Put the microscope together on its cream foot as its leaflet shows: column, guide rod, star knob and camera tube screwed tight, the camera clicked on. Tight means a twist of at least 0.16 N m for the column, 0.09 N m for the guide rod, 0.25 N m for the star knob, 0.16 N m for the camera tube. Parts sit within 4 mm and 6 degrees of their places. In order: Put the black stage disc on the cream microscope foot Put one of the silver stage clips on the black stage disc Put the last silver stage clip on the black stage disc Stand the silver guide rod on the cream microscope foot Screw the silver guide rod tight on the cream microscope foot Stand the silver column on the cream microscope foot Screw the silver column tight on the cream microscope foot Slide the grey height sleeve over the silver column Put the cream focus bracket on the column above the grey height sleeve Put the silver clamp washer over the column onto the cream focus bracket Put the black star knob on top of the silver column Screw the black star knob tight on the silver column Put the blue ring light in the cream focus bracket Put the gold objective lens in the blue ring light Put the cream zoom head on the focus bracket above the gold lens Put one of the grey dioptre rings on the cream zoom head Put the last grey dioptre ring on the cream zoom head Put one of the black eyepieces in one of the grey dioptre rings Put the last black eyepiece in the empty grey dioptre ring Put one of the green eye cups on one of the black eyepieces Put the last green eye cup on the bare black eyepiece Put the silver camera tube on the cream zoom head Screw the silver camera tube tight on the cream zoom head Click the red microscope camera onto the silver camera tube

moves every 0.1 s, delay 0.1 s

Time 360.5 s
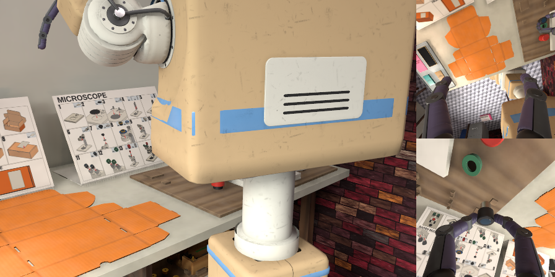C514 R482580550466592522474513404026t500479646i500521646e553493532 L428504483500600500590500543126t500575646i500426647e430435426

R526455481507465491500
R527455481506464491500
R528455482506464491500
R530455483506465492500
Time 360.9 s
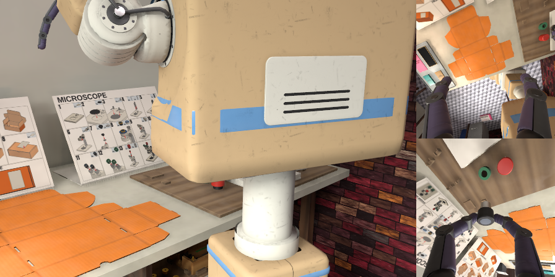C514 R492563543468593515524523406026t500479646i500521646e562474533 L428504483500600500590500543126t500575646i500426647e430435426

R534453484506467493500
R537454486505469494500
R541457489504473495500e541468489
R543460491503475496500e544472488
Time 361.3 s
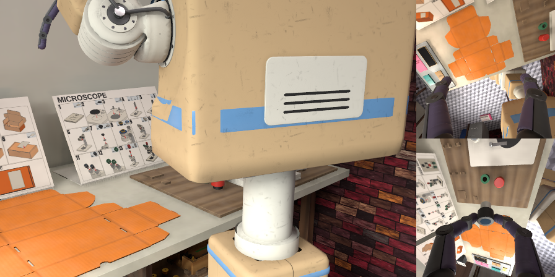C514 R505545537470595510564527428025t500479646i500521646e576458531 L428503483500600500590500543126t500575646i500426647e430435426

R545461493503477497500
R546462495502478497500
R547463499503475497500
R547465503504472496500
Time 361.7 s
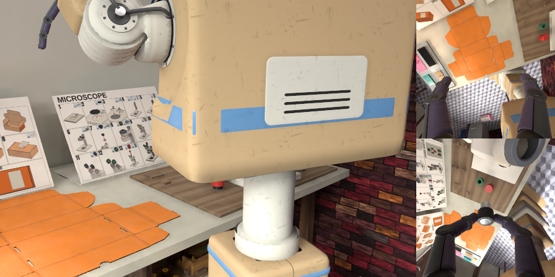C514 R523529535471596505584528454025t500479646i500521646e595448526 L428503483500600500590500543126t500575646i500426647e430435426

R546468509504467496500
R544472514504466497500e530503493
R539477516504468498500e522507498
R532483516503472498500
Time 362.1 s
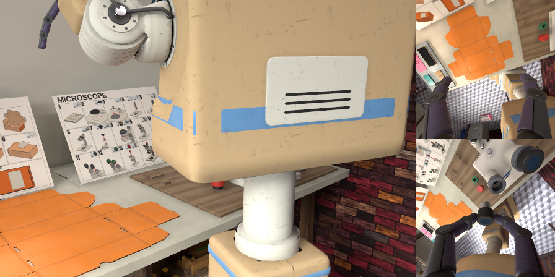C514 R541517539473596499596527497025t500479646i500521646e612447520 L428503483500600500590500543126t500575646i500426647e430435426

R521494515502478498500
R511503514502484499500
R502511511e494510512
R497514507501497500500
